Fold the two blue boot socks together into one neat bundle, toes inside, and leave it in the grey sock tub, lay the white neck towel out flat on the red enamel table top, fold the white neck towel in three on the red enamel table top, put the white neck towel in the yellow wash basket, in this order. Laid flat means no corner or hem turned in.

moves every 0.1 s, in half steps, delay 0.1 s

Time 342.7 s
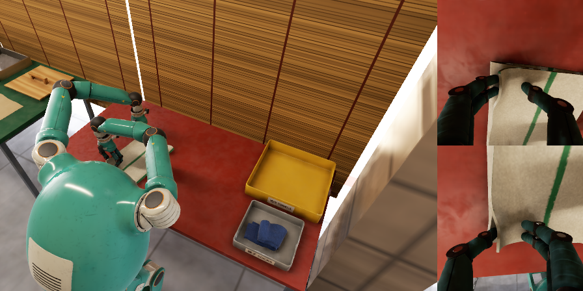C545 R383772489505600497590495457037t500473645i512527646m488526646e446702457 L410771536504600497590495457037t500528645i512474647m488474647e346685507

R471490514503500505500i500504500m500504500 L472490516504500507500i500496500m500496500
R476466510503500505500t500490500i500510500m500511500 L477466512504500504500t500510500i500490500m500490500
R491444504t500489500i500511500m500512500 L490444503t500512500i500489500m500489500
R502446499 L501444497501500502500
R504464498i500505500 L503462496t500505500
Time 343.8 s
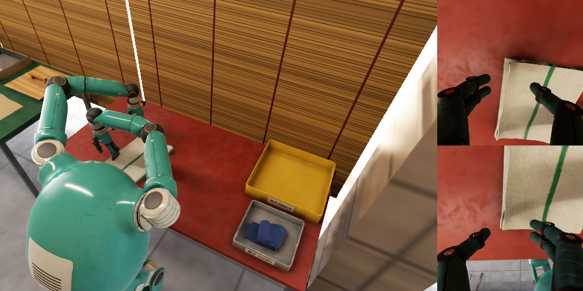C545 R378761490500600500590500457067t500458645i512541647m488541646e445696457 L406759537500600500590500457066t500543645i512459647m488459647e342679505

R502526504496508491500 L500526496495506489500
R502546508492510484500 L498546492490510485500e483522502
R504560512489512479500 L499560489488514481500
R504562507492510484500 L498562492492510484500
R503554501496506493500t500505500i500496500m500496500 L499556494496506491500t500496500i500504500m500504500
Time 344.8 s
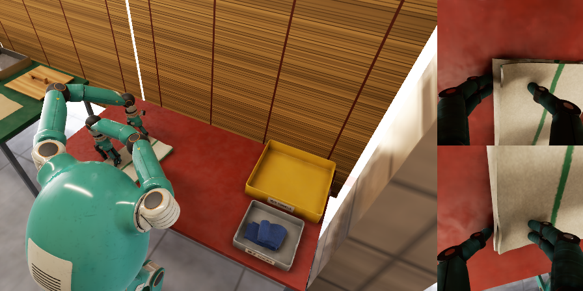C545 R379775492513599492584485449060t500460645i512537647m488538647e430706452 L406774535515599492584483449059t500538646i512462646m488462646e338688507

R511516495494500492500t500505500i500495500m500495500 L506514495495500494500t500495500
R513516494i500495500m500495500 L506514495495500494500t500495500i500505501m500505501
R513516494495500489500i500495500m500495500 L505514493495500494500t500495500i500504501m500504501
R513516494t500505501i500495500m500495500 L507516492493500495500t500495500i500504501m500504501
R513516494493500490500t500505501i500495500m500495500 L505516493493500495500t500495500i500504501m500504501
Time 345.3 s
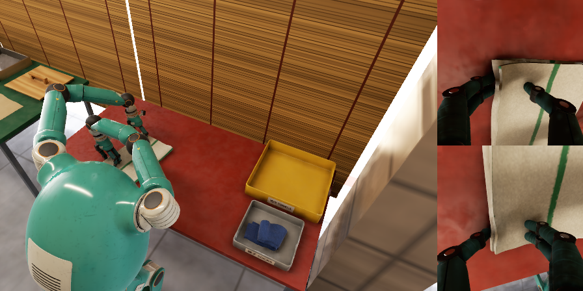C545 R380775492515598491584483449054t500460645i512532647m488532647e429706452 L407774535518598491584480449047t500531646i512468646m488467646e338689507

R513518494i500494500m500495500 L505516493495502494500t500494500i500504501m500504501
R513518494495500489500i500494500m500495500 L505516493495502494500t500494500i500504501m500504501
R514518493495498489500i500494500m500495500 L506516495493500495500t500494500i500504501m500504501
R514520493493498490500i500494500m500495500 L506516495493500495500t500494500i500504501m500504501
R514520493493500490500t500500501i500494500m500495500 L505516493495500494500t500494500i500504501m500504501
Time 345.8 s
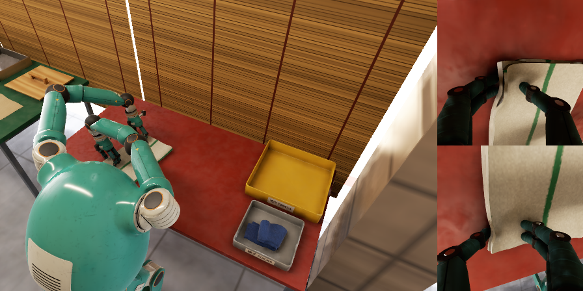C545 R381775491517598490584480449048t500460645i512525647m488525647e428706451 L408775534521597488583476450033t500523646i512474646m488473646e337690507

R513520491492500488500i500494500m500495500 L505514493495500494500t500494500i500504501m500503501
R515520490492500488500i500493499m500495500 L506514495495500494500t500494500i500504501m500503501
R515522490492500488500t500501501i500493499m500495500 L504514496496500496500t500493499i500504500m500503501
Rt500501501i500493499m500494500 L504514496496500496500t500493499i500504500m500503501
R515524490492500488500t500501501i500494500m500494500 L506512495496500496500t500493499i500504501m500503501
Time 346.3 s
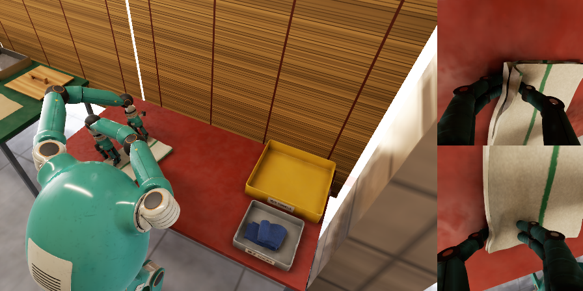C545 R382775491519597488583477449045t500456644i512518647m488519647e427706451 L409775533525596486582471450020t500517646i512481646m488479646e336691507

R517524489i500495500m500494500 L504512496496500496500t500498499m500503501
R517524489493500486500i500494500m500494500 L504512496496500496500i500504500m500503501
R517524489t500502501i500494499m500493499 L505514497494500496500i500505500m500503501
R519522488492500488500i500494499m500493499e481510494 L507510496m500503501
R523508488494500492500t500502501i500494499m500493499 L511492495503500505500t500498499i500504500m500503501
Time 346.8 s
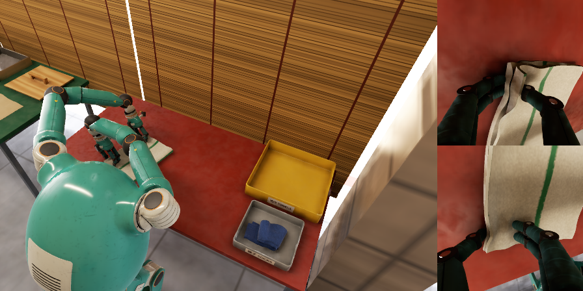C545 R383774490521597488583475450042t500453644i512511647m488512647e427706451 L410775533529594483581466451015t500517646i512486646m488484646e335692507

R524488486499500498500t500504502i500494500m500494500 L513472491508500512500i500504500m500503501
R524466486503500505500t500503501i500495500m500495500 L516452492511500517500i500505500m500505500e526452498
R518448487505500511500t500501501i500495500m500495500 L513446491512500519500i500505500m500506500
R512456489504500509500t500502500i500499499m500499499 L512458492510500515500i500505500m500506500
R508472494503500505500t500511500i500494497m500494497 L507476496505500511500i500506500m500506500
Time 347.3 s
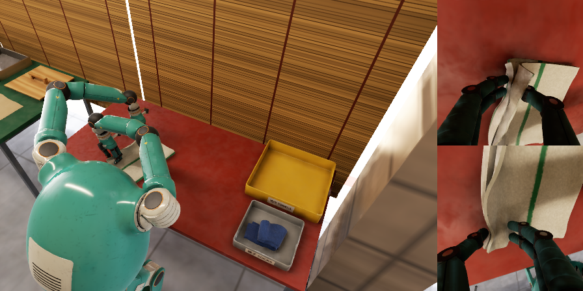C545 R388768488517598491584481449032t500454645i512503647m488504647e441698456 L414767531519598489583478449010t500516646i512490647m488488647e340684506

R502488499500500504500t500504500i500498500m500497500 L502488499i500506500m500507500
Rt500505500 L500496500502500504500i500507499m500507499
Rt500505500 Li500507499m500508499
Rt500505500 Lt500493497i500506497m500506497
Rt500505500 Lt500484494i500512494m500512494
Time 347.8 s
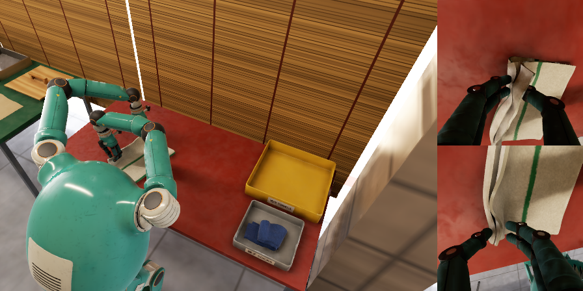C545 R388764487513599492585484449021t500462645i512500646m488500646e445695457 L414763530513599492585485449007t500518646i512495648m488494648e342681506

Rt500505500 Lt500475489i500518490m500517490
Rt500505500 L500504500t500474488i500519490m500518490
Rt500505500 L499504498
Rt500505500 Lt500476488
Rt500505500 L500502500
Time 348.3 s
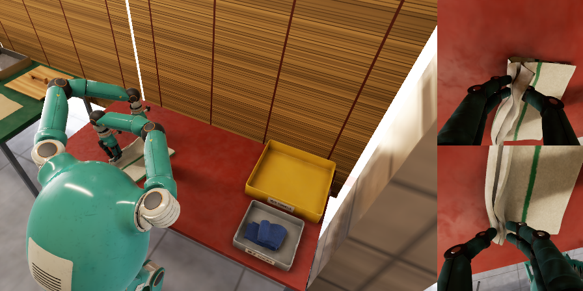C545 R388764487513599492585484449013t500470645i512500646m488500647e445695457 L414763530513599492585485449003t500516646i512495647m488496647e342682506

Rt500505500
Rt500505500
Rt500505500
Rt500505500
Rt500505500
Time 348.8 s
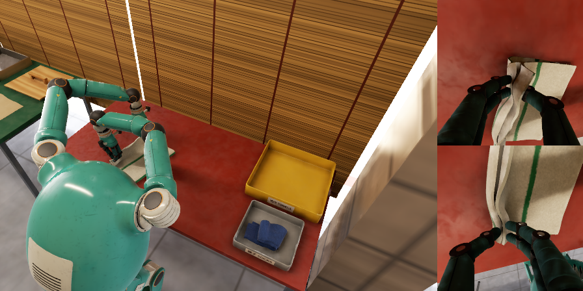C545 R388764487513599492585484449006t500477646i512500647m488500647e445695457 L414763530513599492585485449003t500516646i512495647m488496647e342682506

Rt500506500
Rt500506500
Rt500507500
Rt500508499
R502496499t500508497i500494498m500494498 L502498499
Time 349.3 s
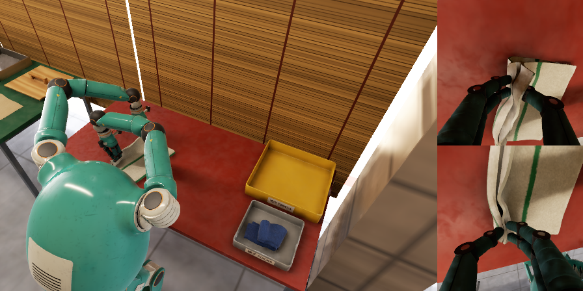C545 R388764487513599492585484449004t500481647i512502647m488502647e445695457 L414763530513599492585485449003t500516646i512495647m488496647e342682506

R507486496502500504500t500516493i500488494m500487494 L504488496501500502500
R515472495505500506500t500524488i500482490m500481490 L511474490504502507500
R526452489507500510500t500525487i500482490m500481489 L521454483506502513500
R535436485507500514500 L527438478509500513500
R543426483507498514500 L532430475509496513500
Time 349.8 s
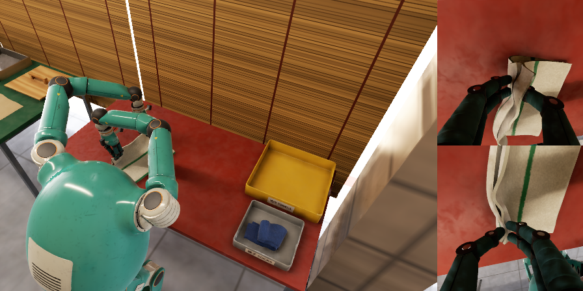C545 R391758486509599495585490449001t500483646i512501647m488501647e453691458 L417758528509599494585490448003t500516646i512495647m488496647e345678506

R547424478505496511500 L536428473506496513500
R551424472504494507500 L540426473504494509500e542456486
R554426470500494504500 L540426473503492505500e537458484
R555426468498492501500 L543426474501492502500e539464485
R558428469499490498500 L544428476500490500500
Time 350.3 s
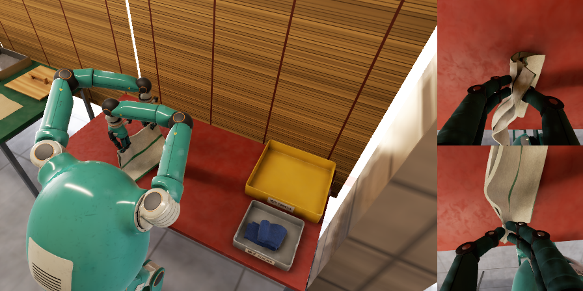C545 R404738480500600500588500452001t500483646i512500647m488501647e474679455 L426738521500600500588500452003t500515646i512495648m488496647e355667503

R561430469499488498500 L542430477500488500500
R567432473498484501500 L544432480500484500500
R576438482498478501500 L546438488503480501500
R586446493499474498500 L545448500504474500500
R592456505499468498500 L541458511505466497500
